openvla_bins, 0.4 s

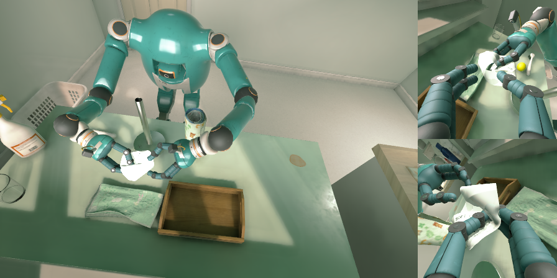R -263 93 640, 80 58 15, -60 79 13, 0, tips 0 -2 145, 12 4 147, -12 5 147. L -177 83 600, -90 36 25, -26 -89 36, 33, tips 0 26 146, 12 -25 147, -12 -25 147. Camera 1511, 10 -60 -80

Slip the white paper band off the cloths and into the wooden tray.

129 127 128 128 128 128 0 128 128 128 128 128 128 128 128 128 128 128 128 128 128 128 68 128 128 128 128 128 128 128 128 128
